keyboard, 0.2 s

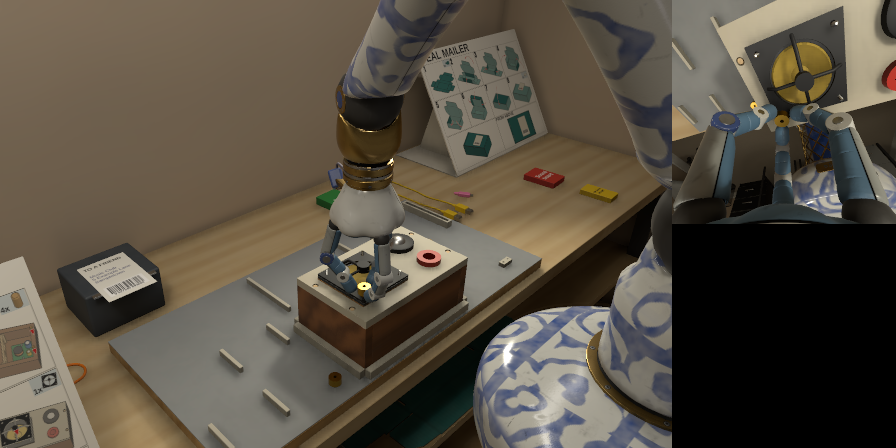R 38 445 633, 0 100 0, 100 0 -9, 19, tips 0 -18 146, 14 9 145, -17 7 146. Base. Camera 584, 0 49 87, 100 0 0

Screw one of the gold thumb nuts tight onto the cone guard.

> r1 q22
